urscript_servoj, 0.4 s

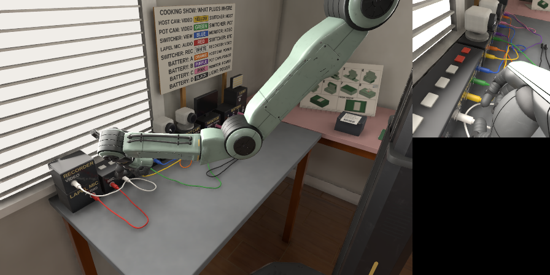R joints -36 30 64 -39 -101 140, 650 227 70, 45 3 -89, -15 -98 -11, 11, tips 22 35 128, 24 78 131, 7 53 90, -14 49 79. Torso joints 706. Base. Camera 24 727 635, 46 -75 -48, -85 -53 1
servoj([-0.6336, 0.5307, 1.1222, -0.6781, -1.7554, 2.4391])
rq_move(231)
set_thumb([0.022, 0.035, 0.128])
set_index([0.024, 0.078, 0.131])
set_middle([0.007, 0.053, 0.090])
set_ring([-0.014, 0.049, 0.079])
set_torso([0.706])
set_base([0.000, 0.000, 0.0000])

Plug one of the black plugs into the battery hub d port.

servoj([-0.6338, 0.5290, 1.1265, -0.6786, -1.7574, 2.4379])
rq_move(233)
set_index([0.024, 0.077, 0.131])
set_middle([0.007, 0.053, 0.089])
set_torso([0.744])
set_base([0.000, 0.000, -0.0001])
